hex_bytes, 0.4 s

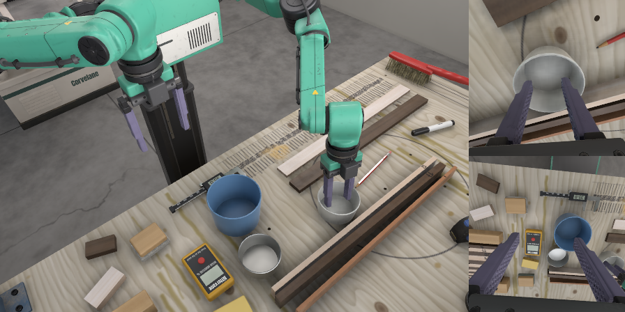R -169 444 473, 0 100 0, 80 0 60, 80. L 196 697 483, 5 99 -15, 94 0 35, 42. Camera 747, -6 74 67, 100 8 0

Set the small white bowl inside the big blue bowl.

8037F98008008008000008127FC8AA8098108001CD
